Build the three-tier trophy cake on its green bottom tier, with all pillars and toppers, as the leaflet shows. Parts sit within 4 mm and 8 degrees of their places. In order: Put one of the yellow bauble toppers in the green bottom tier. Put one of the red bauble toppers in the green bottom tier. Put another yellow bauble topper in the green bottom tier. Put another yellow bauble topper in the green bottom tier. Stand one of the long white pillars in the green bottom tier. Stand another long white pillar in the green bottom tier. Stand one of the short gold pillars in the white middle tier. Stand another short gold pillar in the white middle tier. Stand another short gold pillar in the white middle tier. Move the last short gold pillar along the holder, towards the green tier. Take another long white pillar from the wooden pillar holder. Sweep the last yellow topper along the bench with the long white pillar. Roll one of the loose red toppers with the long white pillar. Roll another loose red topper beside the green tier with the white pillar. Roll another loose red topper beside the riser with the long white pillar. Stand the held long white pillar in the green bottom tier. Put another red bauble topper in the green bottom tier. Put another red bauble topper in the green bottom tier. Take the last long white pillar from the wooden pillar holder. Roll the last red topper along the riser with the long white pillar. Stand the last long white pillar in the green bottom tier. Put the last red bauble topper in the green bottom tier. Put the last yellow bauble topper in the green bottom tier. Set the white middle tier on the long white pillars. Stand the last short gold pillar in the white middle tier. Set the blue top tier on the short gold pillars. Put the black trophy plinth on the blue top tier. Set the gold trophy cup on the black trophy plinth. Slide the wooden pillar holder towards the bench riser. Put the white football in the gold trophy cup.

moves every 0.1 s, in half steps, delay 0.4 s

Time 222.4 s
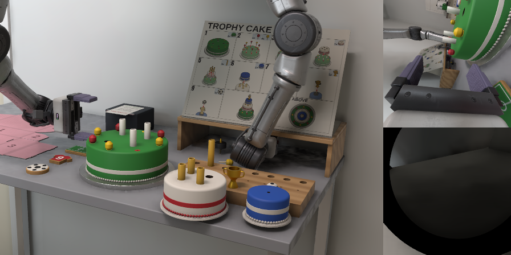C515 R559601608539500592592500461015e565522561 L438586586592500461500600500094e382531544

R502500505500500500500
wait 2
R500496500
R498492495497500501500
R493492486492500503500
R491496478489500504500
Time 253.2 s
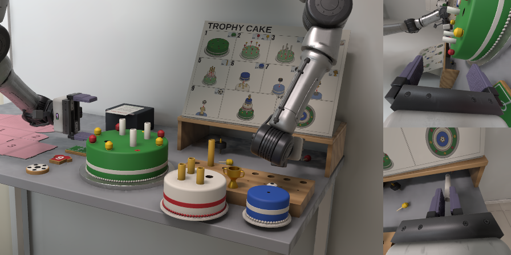C515 R565592557538531587592500460014e578507546 L438586586592500461500600500094e382531544

hold
hold
hold
hold
hold
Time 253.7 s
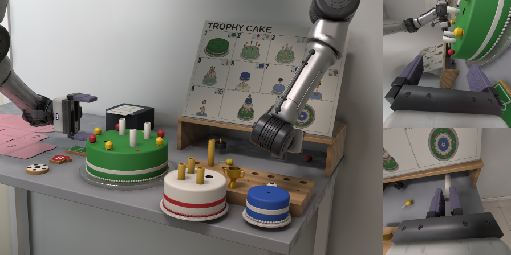C515 R564588555537534586592500460014e580504546 L438586586592500461500600500094e382531544

R512516512505504498500
R527530528511506496500
R540534546512504494500
R549530556512502494500
R550526563512502494500
R544524567511500496500
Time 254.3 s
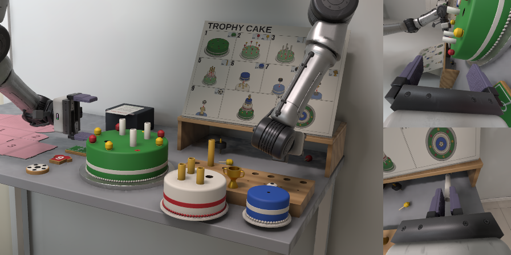C515 R566591557539531587591500459014e579505546 L438586585592500461500600500094e382531544

R534518563508500497500
R528514553506500496500
R521510539
R513508528500500500500
R508510517497500501500
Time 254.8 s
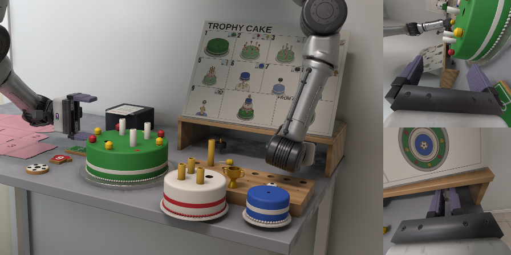C515 R578598573541520589591501458014e576511552 L438586586592500461500600500094e382531544

R505510509495500502500
R501508503
R500502500
R495498491497500501500
R492496483496500503500
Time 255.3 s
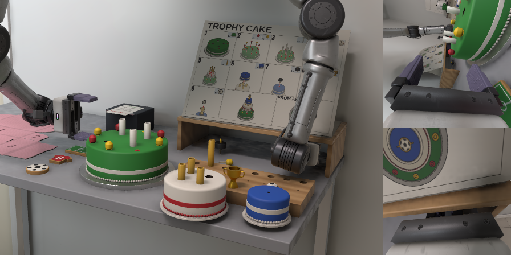C515 R582601581542519589591500458014e577513557 L438586586592500461500600500094e382531544

R492496479496500503500
R491496476497500501500
R490496475497500501500
R488496474497500501500
R487496472497500501500
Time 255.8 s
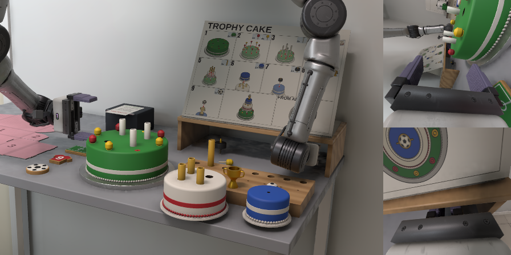C515 R581601579541522588591500458014e577513557 L438586586592500461500600500094e382531544

R488496470
R488498470497500501500
R488498470
R487496467497500501500
R486496465
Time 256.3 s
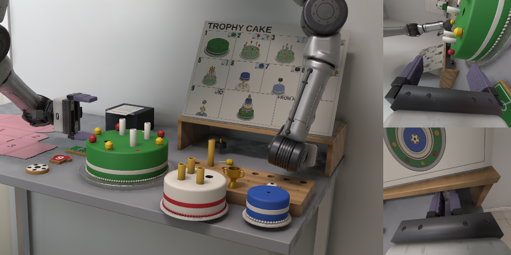C515 R578600572541525588591500457014e577512554 L438586586592500461500600500094e382531544

R486496465497500501500
R485494466
R485482466496500503500
R485470466496500503500e519480492
R487460467494500504500
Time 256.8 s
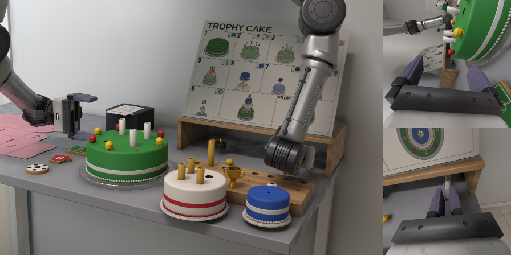C515 R575599563541527587591500458014e575511549 L438586586592500461500600500094e382531544

R485460471491500505500
R492474481492500503500
hold
R499500502
hold
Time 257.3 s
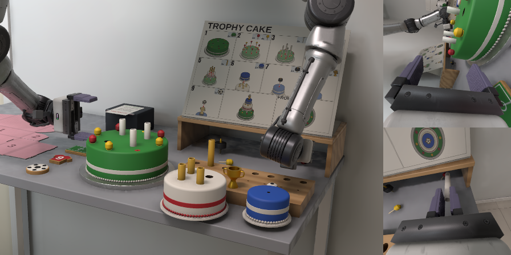C515 R571592555540532586590500457014e577507546 L438586586592500461500600500094e382531544

hold
hold
hold
hold
hold
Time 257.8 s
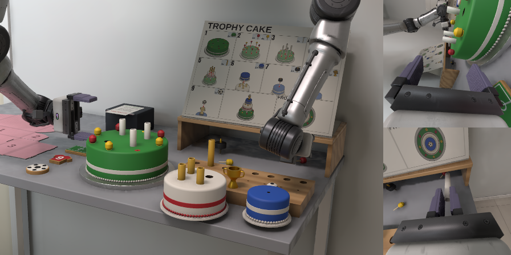C515 R570590553540535585590500457014e580504545 L438586586592500461500600500094e382531544

hold
R510512527503492499500
R521524554505486498500
R531532570507486499500
R532534568505488498500
R527528559504492497500
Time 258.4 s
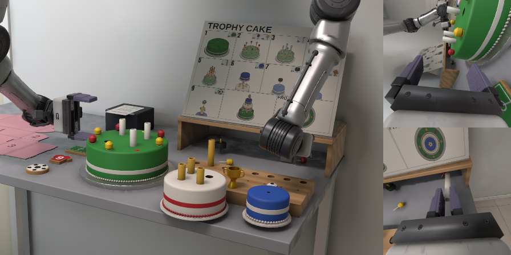C515 R570590553540535585590500457014e580504545 L438586586592500461500600500094e382531544

R521520550
R514516535
R508516519497500501500
R503510508
R498502499
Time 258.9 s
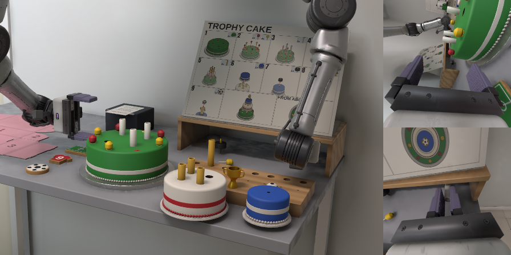C515 R576598569531530590595500468014e581509553 L438586586592500461500600500094e382531544

R493498488499500502500
R486498478
R482498472
R479498470498500499500
R480498468
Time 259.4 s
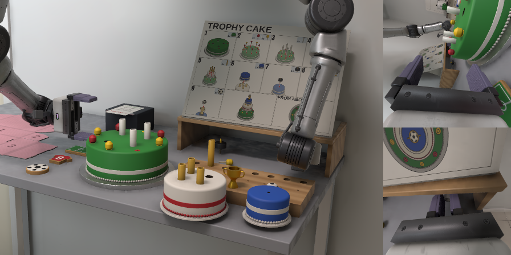C515 R578600574531530590595500468014e580510556 L438586586592500461500600500094e382531544

R481498469497500501500
R480498468
R480496468
R480496468
R479498470497500501500
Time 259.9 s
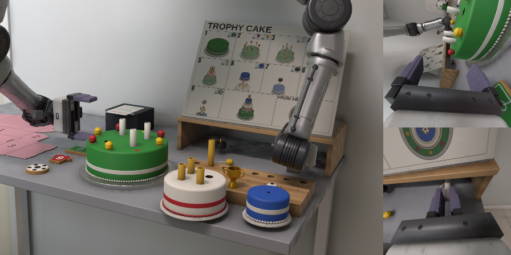C515 R574600567531531590595500468014e578510552 L438586586592500461500600500094e382531544

R481498471
R481496469
R480484468
R480472468497500501500
R481460469492500503500
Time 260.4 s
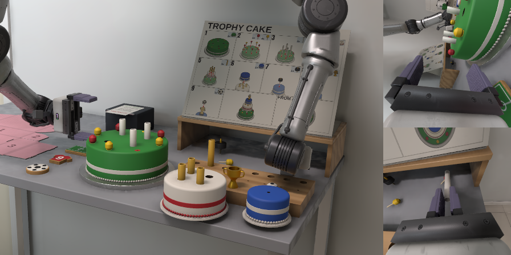C515 R569599559530533589595500468014e575511548 L438586586592500461500600500094e382531544

R482456472489500504500
R488470483
hold
R497500501
R500500500
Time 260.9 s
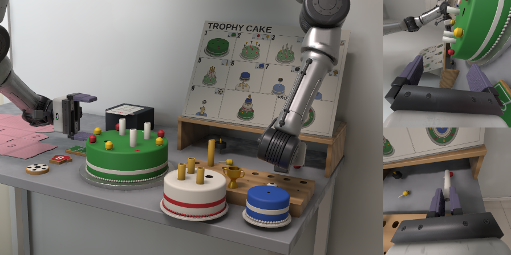C515 R563594550530537588595500468014e576507544 L438586586592500461500600500094e382531544

hold
hold
hold
hold
hold
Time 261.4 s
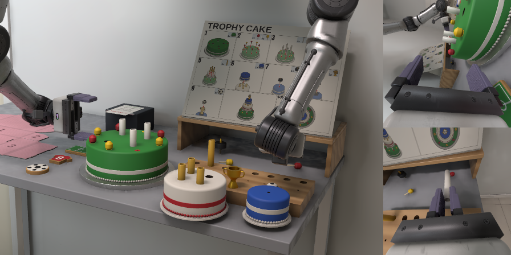C515 R562590548530539587595500468014e578505543 L438586586592500461500600500094e382531544

R526518521497496501500
R547536545496492503500
R559540563499492502500
R552536562501494498500
R533532547501496498500
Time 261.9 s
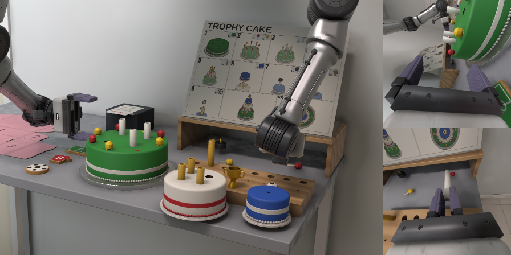C515 R562590548530539587595500468014e579505543 L438586586592500461500600500094e382531544

R515528529
R504516511
R499506502
R493500488
R486496478497500501500
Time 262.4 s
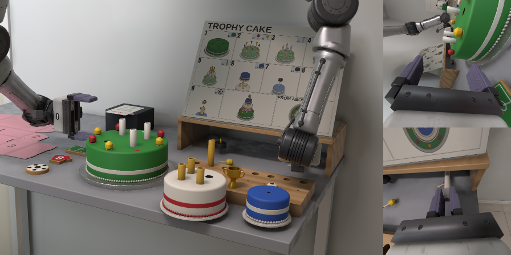C515 R574600562524540589596500474014e581507551 L438586586592500461500600500094e382531544

R479494470
R477494469497500501500
R478496467497500501500
R476494467497500501500
R476494467497500501500
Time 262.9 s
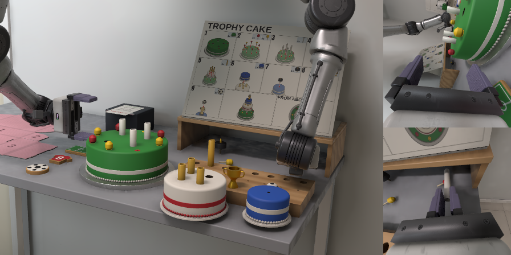C515 R572601560524541588596500473014e579509551 L438586586592500461500600500094e382531544

R476494467497500501500
R476494467497500501500
R477494465497500501500
R478494467497500501500
R479492470497500501500e491502491
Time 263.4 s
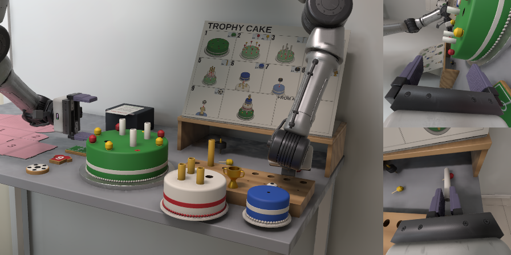C515 R566599551524543587596501473014e576508546 L438586586592500461500600500094e382531544

R482478474492500503500
R483458479487500505500
R491438487482500505500
R494430495482500505500
R497452501488498503500
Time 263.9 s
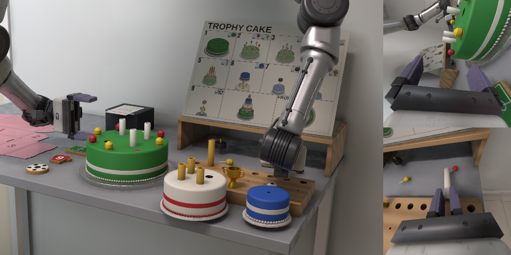C515 R560597543523546586596501473014e573508542 L438586586592500461500600500094e382531544

R499482502
hold
hold
R500500500
hold
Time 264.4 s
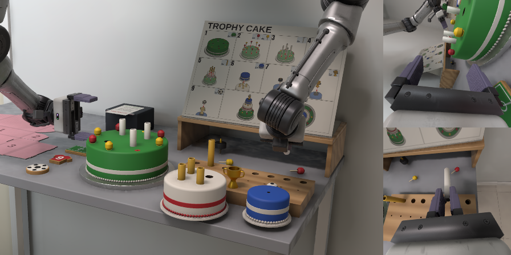C515 R558584540522558579596500473014e586497544 L438586586592500461500600500094e382531544

hold
R519498520480498506500
R538494542461494512500
R550490557457490511500
R545492554463490509500
R538498551465490508500
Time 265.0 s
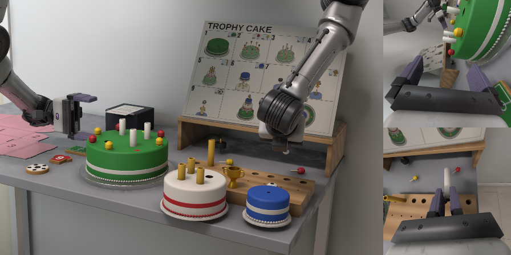C515 R558584540521559578596501473014e587497545 L438586586592500461500600500094e382531544

R534502554465490508500
R529506551467490509500
R522512542468492507500
R513520528473496505500
R504522520480498504500
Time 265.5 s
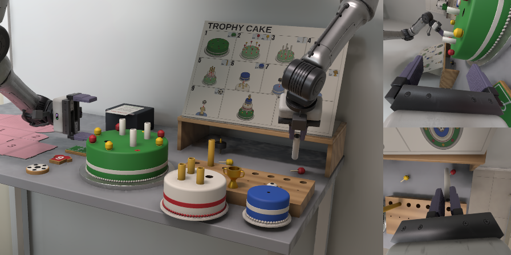C515 R569582554510584553598500481014e604485566 L438586585592500461500600500094e382531544

R502518505488498501500
R504510497
R503504488
R505500485
R506500483
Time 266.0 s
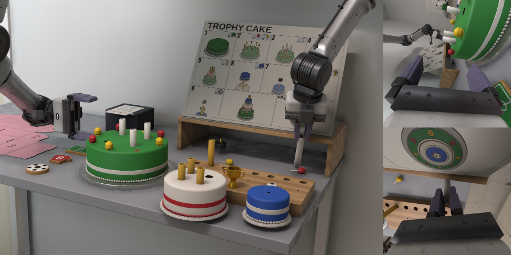C515 R573587563503595531599502486014e609478582 L438586586592500461500600500094e382531544

R506500483
R505500485
R504498486
R503484495496500500500
R501464503490500502500
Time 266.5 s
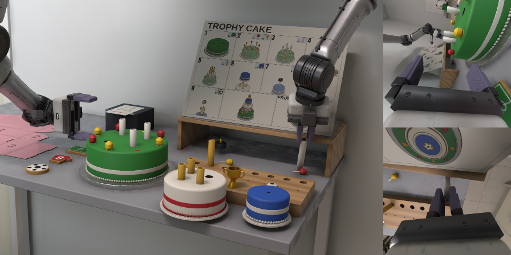C515 R575587560503595531599501487014e609479581 L438586586592500461500600500094e382531544

R498442513483500503500
R498430514479500503500
R498452510486500502500
R498482504495500502500
hold
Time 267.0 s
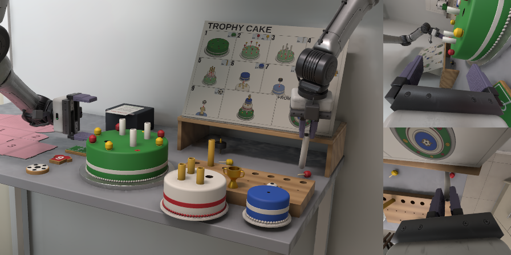C515 R575582558502597526599501486014e610476582 L438586586592500461500600500094e382531544

hold
hold
hold
hold
hold
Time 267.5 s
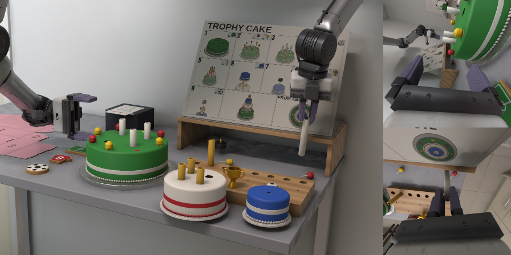C515 R575574560501598517599502486014e612467591 L438586586592500461500600500094e382532544

R500500500
hold
hold
hold
R476498484498500499500
